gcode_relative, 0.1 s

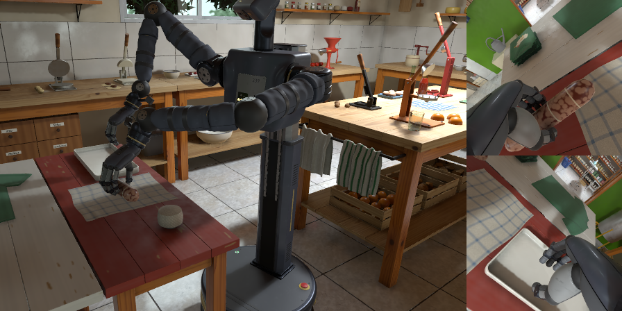R 373 -437 114, 0 0 -100, 99 -15 0, 36, tips 15 22 124, 21 73 125, 4 75 125, -12 74 122, -28 75 110. L 617 -106 104, 0 0 -100, -98 18 0, 35, tips 16 -21 124, 21 -72 125, 4 -71 125, -13 -71 121, -28 -69 109. Base. Camera 1181 794 588, -73 -59 -35, -64 77 2

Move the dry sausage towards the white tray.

T1 G91 G1 X0.0 Y0.0 Z0.0 A0.0 B0.0 C0.0 S35.6
T1 M100 (thumb) 0.1 -3.9 0.2
T1 M100 (middle) 0.0 -1.6 0.2
T2 G91 G1 X-14.6 Y-18.8 Z-1.1 A0.0 B0.0 C-1.3 S20.8
